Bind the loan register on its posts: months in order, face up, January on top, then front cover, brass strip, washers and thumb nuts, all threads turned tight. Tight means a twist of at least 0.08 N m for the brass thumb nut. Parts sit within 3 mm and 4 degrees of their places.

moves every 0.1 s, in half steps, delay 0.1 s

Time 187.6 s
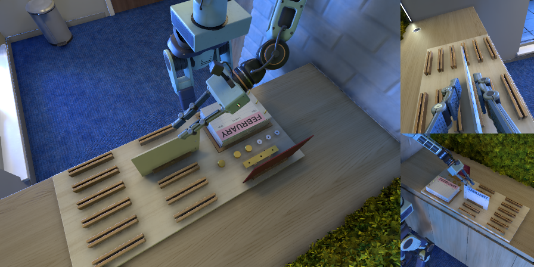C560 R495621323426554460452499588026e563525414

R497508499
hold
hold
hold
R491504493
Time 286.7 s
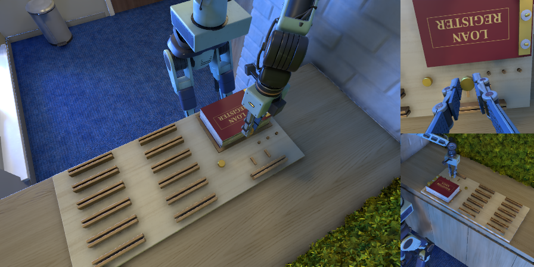C560 R547636335501600498577501564023e565528413

R543500571502466499500
R543500571500466500500
R543502569500466500500
R543508569503466501500
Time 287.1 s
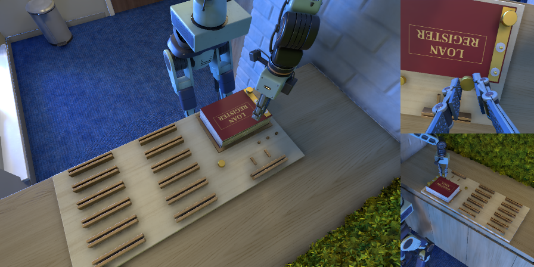C560 R556636350501600498558501582023e564520426

R539512561503470501500
R530514546500480500500
R516512528500490500500
R509508516502494499500
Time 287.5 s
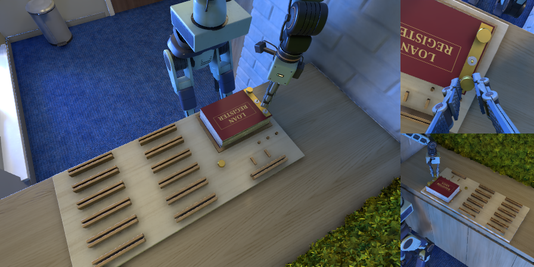C560 R564638363500600498540501592023e562516434

R506504508502496499500
hold
R501502502
hold
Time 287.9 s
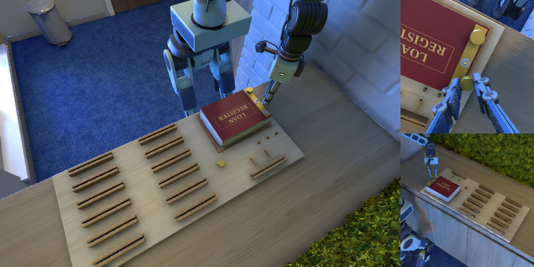C560 R566640366500600499536501593023e562516435

hold
hold
R486500508
R474500515
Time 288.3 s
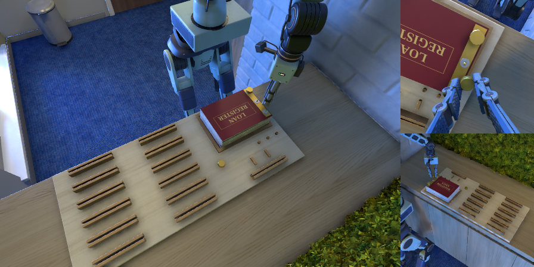C560 R566640366501600499536501593023e562516435

R470502515
R473504514
R483506507
R491504504
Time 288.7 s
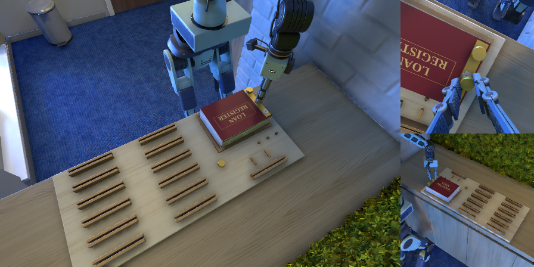C560 R559641369501600499536501593023e559513436

R498506501
R500506500
R500506500
R500506500
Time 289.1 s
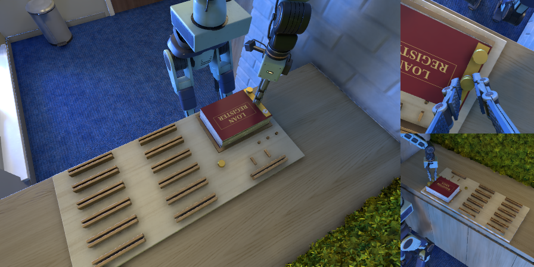C560 R559642369501600499536501593023e559514435

hold
hold
R500502500500532500500
R500502500500566500500e531516511
